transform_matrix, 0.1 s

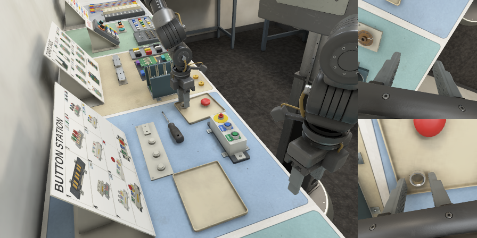R 401 -273 31, 0 0 -100, 12 99 0, 37. L 486 292 172, 0 0 -100, -100 10 0, 56. Base. Camera 862 434 617, -41 -67 -62, -82 57 -8
right matrix: -0.993 0.119 -0.004 0.401 0.119 0.993 -0.002 -0.273 0.003 -0.002 -1.000 0.031; gripper: 0.037
left matrix: -0.096 -0.995 -0.002 0.486 -0.995 0.096 -0.002 0.292 0.002 0.002 -1.000 0.172; gripper: 0.056
base: 0.000 0.000 0.000

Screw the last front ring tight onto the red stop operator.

right matrix: -0.993 0.120 -0.002 0.401 0.120 0.993 -0.002 -0.273 0.002 -0.003 -1.000 0.018
left matrix: -0.096 -0.995 -0.002 0.486 -0.995 0.096 -0.001 0.292 0.001 0.002 -1.000 0.171
